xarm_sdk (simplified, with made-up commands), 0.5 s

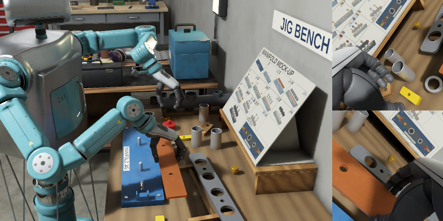R 558 -137 93, 4 0 -100, 91 41 3, 51, tips 15 14 125, 20 80 125, 4 80 125. L 498 127 160, 1 0 -100, -100 -1 -1, 39, tips 15 -20 124, 21 -74 125, 4 -74 125. Base. Camera 809 -1063 713, -24 87 -43, 97 26 -1
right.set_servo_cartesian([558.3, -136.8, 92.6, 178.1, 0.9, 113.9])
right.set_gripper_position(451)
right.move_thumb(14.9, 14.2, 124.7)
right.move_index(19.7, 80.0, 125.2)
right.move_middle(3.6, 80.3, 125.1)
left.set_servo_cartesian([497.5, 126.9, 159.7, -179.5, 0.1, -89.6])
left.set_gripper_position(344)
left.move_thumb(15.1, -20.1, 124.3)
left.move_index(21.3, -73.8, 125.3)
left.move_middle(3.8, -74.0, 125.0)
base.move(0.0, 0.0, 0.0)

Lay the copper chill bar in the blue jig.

right.set_servo_cartesian([471.4, -74.7, 103.3, 178.2, 1.3, 112.5])
right.set_gripper_position(319)
right.move_thumb(20.1, 66.6, 103.3)
right.move_index(19.9, 43.8, 114.2)
right.move_middle(4.9, 59.3, 119.0)
left.set_servo_cartesian([496.6, 127.1, 159.9, -179.4, 0.0, -89.6])
left.set_gripper_position(347)
left.move_thumb(14.7, -19.5, 124.3)
left.move_index(21.3, -73.9, 125.2)
left.move_middle(3.8, -74.1, 125.0)
base.move(0.0, 0.1, 0.0)
